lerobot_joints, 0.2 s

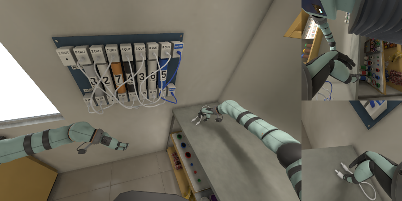R joints 49 52 -47 60 107 -57 -22, 593 -332 942, 1 -1 -100, 77 64 0, 13, tips 13 21 105, 13 58 105, 5 36 63. L joints 29 78 -50 126 -70 38 69, 330 158 1016, 40 -39 -83, 40 89 -23, 25, tips 13 -20 105, 18 -58 105, 3 -58 105. Torso joints 361. Base. Head 4 38. Camera 98 0 1502, 77 6 -64, 7 -100 -1
{"right_j1.pos": 49.1, "right_j2.pos": 51.6, "right_j3.pos": -47.3, "right_j4.pos": 59.6, "right_j5.pos": 106.7, "right_j6.pos": -57.0, "right_j7.pos": -22.4, "right_grip.pos": 16, "right_thumb_x.pos": 12.8, "right_thumb_y.pos": 21.2, "right_thumb_z.pos": 104.6, "right_index_x.pos": 13.1, "right_index_y.pos": 57.5, "right_index_z.pos": 105.3, "right_middle_x.pos": 5.4, "right_middle_y.pos": 36.5, "right_middle_z.pos": 62.5, "left_j1.pos": 28.5, "left_j2.pos": 78.2, "left_j3.pos": -50.1, "left_j4.pos": 126.4, "left_j5.pos": -70.0, "left_j6.pos": 38.5, "left_j7.pos": 69.2, "left_grip.pos": 32, "left_thumb_x.pos": 12.6, "left_thumb_y.pos": -20.1, "left_thumb_z.pos": 104.8, "left_index_x.pos": 18.0, "left_index_y.pos": -57.9, "left_index_z.pos": 105.3, "left_middle_x.pos": 3.2, "left_middle_y.pos": -58.3, "left_middle_z.pos": 105.0, "t1.pos": 360.9, "forward.pos": 0.0, "left.pos": 0.0, "turn_left.pos": 0.0, "pan.pos": 4.0, "tilt.pos": 37.9}

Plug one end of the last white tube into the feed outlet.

{"right_j1.pos": 48.8, "right_j2.pos": 52.5, "right_j3.pos": -47.6, "right_j4.pos": 61.8, "right_j5.pos": 105.8, "right_j6.pos": -56.5, "right_j7.pos": -20.8, "right_grip.pos": 17, "right_thumb_x.pos": 12.9, "right_thumb_y.pos": 20.4, "right_thumb_z.pos": 104.1, "right_index_x.pos": 12.7, "right_index_y.pos": 57.7, "right_index_z.pos": 105.3, "right_middle_x.pos": 5.3, "right_middle_y.pos": 37.2, "right_middle_z.pos": 62.5, "left_j1.pos": 27.4, "left_j2.pos": 78.9, "left_j3.pos": -49.4, "left_j4.pos": 126.9, "left_j5.pos": -69.1, "left_j6.pos": 38.3, "left_j7.pos": 68.0, "left_grip.pos": 32, "left_thumb_x.pos": 12.9, "left_thumb_y.pos": -20.1, "left_thumb_z.pos": 104.7, "left_index_x.pos": 18.0, "left_index_y.pos": -58.4, "left_index_z.pos": 105.3, "left_middle_x.pos": 3.2, "left_middle_y.pos": -58.2, "left_middle_z.pos": 105.1, "t1.pos": 360.9, "forward.pos": 15.1, "left.pos": -17.8, "turn_left.pos": 1.4, "pan.pos": 4.0, "tilt.pos": 38.0}
